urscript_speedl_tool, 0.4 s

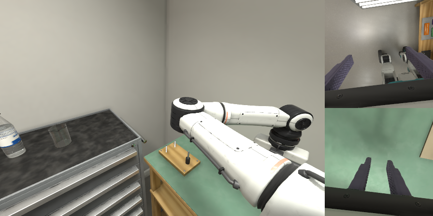R 365 445 334, -1 100 0, 67 1 -74, 38. L -343 239 63, 0 100 0, 77 0 64, 128. Base. Head -40 25. Camera 555, 0 42 91, 100 0 0

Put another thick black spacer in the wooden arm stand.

speedl(in_tool([0.066, 0.278, 0.020, 0.00, 0.01, -0.02]), a=5) # right
rq_move(180) # right
speedl(in_tool([0.000, 0.000, 0.000, 0.00, 0.00, 0.00]), a=5) # left
rq_move(0) # left
set_base([0.000, 0.000, 0.000])
set_head([0.00, 0.00])
